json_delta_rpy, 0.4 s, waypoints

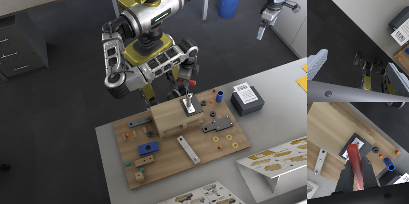R 383 -92 267, 0 -1 -100, -50 87 -1, 16. L 431 363 310, 1 0 -100, 17 -99 0, 110. Base. Camera 833 -533 1109, -47 27 -84, 62 78 -10

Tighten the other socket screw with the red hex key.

{"right": {"position": {"x": 0.0, "y": 1.3, "z": -8.6}, "rotation": {"roll": 0.0, "pitch": 0.0, "yaw": 0.5}, "grip": 0.10}, "left": {"position": {"x": 0.0, "y": 0.0, "z": -0.1}}}
